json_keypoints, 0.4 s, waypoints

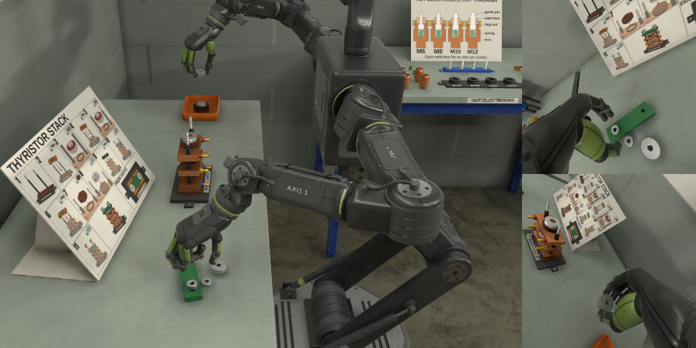R 421 -270 226, 4 -5 -100, 86 51 1, 25, tips 16 26 124, 21 67 126, 3 65 125, -12 59 122, -27 61 110. L 384 407 69, 0 0 -100, -98 -19 0, 46, tips 15 -16 124, 23 -77 125, 6 -77 125, -10 -40 66, -22 -39 60. Base. Camera 290 1220 755, -3 -86 -51, -100 3 2
{"right": {"points": [416.6, -263.9, 345.4, 401.7, -281.2, 225.5, 440.1, -258.3, 225.7], "thumb": [16.0, 26.3, 124.4], "index": [21.4, 67.3, 125.9], "middle": [3.4, 64.8, 125.1], "ring": [-12.2, 59.0, 121.9], "little": [-27.2, 61.1, 109.6]}, "left": {"points": [384.5, 406.8, 188.8, 351.6, 401.1, 68.9, 416.4, 413.6, 68.6], "thumb": [14.6, -16.2, 124.3], "index": [23.5, -77.2, 125.5], "middle": [6.4, -77.1, 125.1], "ring": [-10.0, -40.2, 66.3], "little": [-21.5, -39.4, 59.8]}, "base": [0.0, 0.0, 0.000]}

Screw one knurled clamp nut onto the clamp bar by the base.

{"right": {"points": [418.6, -270.2, 345.9, 412.1, -285.1, 226.1, 436.2, -267.7, 226.3], "thumb": [17.2, 55.3, 114.3], "index": [20.2, 47.1, 119.1], "middle": [4.2, 56.1, 121.7], "ring": [-12.3, 59.9, 121.9], "little": [-28.0, 61.6, 109.6]}, "left": {"points": [384.6, 406.8, 188.7, 351.7, 401.0, 68.9, 416.4, 413.6, 68.6], "thumb": [14.8, -16.2, 124.8], "index": [23.5, -77.3, 125.5], "middle": [6.9, -77.0, 125.3], "ring": [-10.0, -40.2, 66.4], "little": [-21.4, -39.4, 59.9]}}
